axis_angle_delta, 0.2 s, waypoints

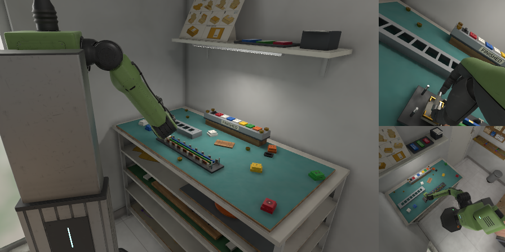R 438 -411 906, 8 4 -100, 47 -88 0, 19, tips 15 23 124, 15 71 125, 7 45 63, -10 43 56. Base. Camera -838 -249 1483, 89 -21 -40, -22 -97 1

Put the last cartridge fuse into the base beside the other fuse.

position: -0.1 0.0 -0.3; rotation: 0.03 0.00 1.00 0.5; gripper: 0.4; thumb: 0.1 0.8 -0.1; index: 0.1 -0.8 -0.2; middle: 0.0 0.0 0.0; ring: 0.0 0.0 0.0
base: 0.0 0.0 0.0
